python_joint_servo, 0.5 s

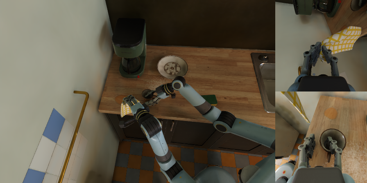R joints 68 -17 49 26 -77 -44, 738 76 51, 39 65 -65, 86 -51 1, 40. L joints 62 -1 99 5 -88 -92, 719 217 249, 92 -9 -38, -38 4 -92, 3. Torso joints 335. Camera 311 402 1034, 45 -27 -85, -61 -79 -6
right.servo_j([1.194, -0.299, 0.863, 0.456, -1.345, -0.770])
right.gripper.move(0.040)
left.servo_j([1.084, -0.011, 1.725, 0.082, -1.536, -1.614])
left.gripper.move(0.003)
torso.move(0.335)

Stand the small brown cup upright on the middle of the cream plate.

right.servo_j([1.194, -0.299, 0.865, 0.456, -1.347, -0.769])
right.gripper.move(0.000)
left.servo_j([1.083, -0.012, 1.726, 0.081, -1.535, -1.614])
left.gripper.move(0.000)
